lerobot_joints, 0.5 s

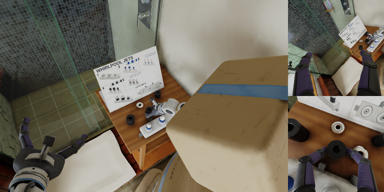R joints -12 10 0 93 -6 -47 105, 386 -334 34, 56 -5 -83, -8 -100 0, 44, tips 0 -30 146, 0 31 147. L joints 92 51 -42 134 -76 -1 -169, 404 138 583, 58 -65 -49, -81 -41 -42, 126, tips 0 75 146, 0 -74 147. Torso joints 752. Base. Camera 114 178 1036, 30 -48 -82, -82 -57 3
{"right_j1.pos": -11.5, "right_j2.pos": 9.8, "right_j3.pos": -0.3, "right_j4.pos": 92.9, "right_j5.pos": -5.8, "right_j6.pos": -46.9, "right_j7.pos": 105.0, "right_grip.pos": 35, "right_thumb_x.pos": 0.0, "right_thumb_y.pos": -29.8, "right_thumb_z.pos": 146.3, "right_index_x.pos": 0.0, "right_index_y.pos": 30.7, "right_index_z.pos": 146.7, "left_j1.pos": 91.9, "left_j2.pos": 51.3, "left_j3.pos": -42.0, "left_j4.pos": 134.0, "left_j5.pos": -75.9, "left_j6.pos": -1.5, "left_j7.pos": -169.4, "left_grip.pos": 100, "left_thumb_x.pos": 0.0, "left_thumb_y.pos": 74.6, "left_thumb_z.pos": 146.0, "left_index_x.pos": 0.0, "left_index_y.pos": -74.1, "left_index_z.pos": 146.5, "t1.pos": 751.5, "forward.pos": 0.0, "left.pos": 0.0, "turn_left.pos": 0.0}

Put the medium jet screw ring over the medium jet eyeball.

{"right_j1.pos": -13.7, "right_j2.pos": 10.4, "right_j3.pos": 0.6, "right_j4.pos": 103.4, "right_j5.pos": -8.8, "right_j6.pos": -55.0, "right_j7.pos": 107.7, "right_grip.pos": 21, "right_thumb_x.pos": 0.0, "right_thumb_y.pos": -16.0, "right_thumb_z.pos": 142.5, "right_index_x.pos": 0.0, "right_index_y.pos": 10.7, "right_index_z.pos": 141.0, "left_j1.pos": 91.9, "left_j2.pos": 51.4, "left_j3.pos": -41.9, "left_j4.pos": 134.0, "left_j5.pos": -75.9, "left_j6.pos": -1.5, "left_j7.pos": -169.4, "left_grip.pos": 100, "left_thumb_x.pos": 0.0, "left_thumb_y.pos": 74.6, "left_thumb_z.pos": 146.0, "left_index_x.pos": 0.0, "left_index_y.pos": -74.1, "left_index_z.pos": 146.5, "t1.pos": 751.5, "forward.pos": 0.1, "left.pos": -0.1, "turn_left.pos": 0.0}
